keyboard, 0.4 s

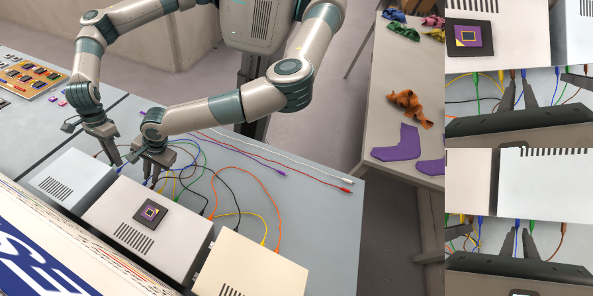R -390 621 425, 6 97 -24, -84 18 50, 19. L -244 619 355, -30 95 -6, -89 -26 37, 19. Base. Camera 729, 1 78 62, 100 -1 0

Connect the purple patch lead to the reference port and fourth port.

R> a4 f2 w84 i2 e18 j2 L> d103 f3 w18 k1 q17 l3
